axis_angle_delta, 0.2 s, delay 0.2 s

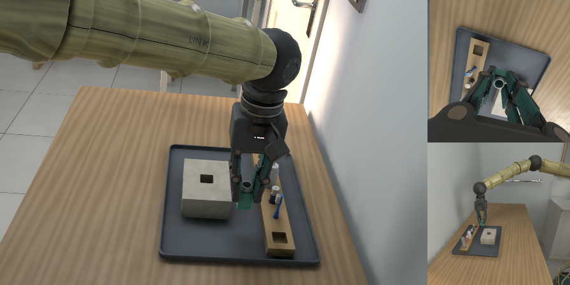R 900 76 108, 0 0 -100, -98 -18 0, 23. Base. Camera 884 -496 582, -7 82 -57, 98 15 10

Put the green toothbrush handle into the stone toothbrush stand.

position: -6.0 5.7 -0.3; rotation: 0.16 0.84 -0.52 0.9; gripper: 0.0
base: 0.0 0.0 0.0
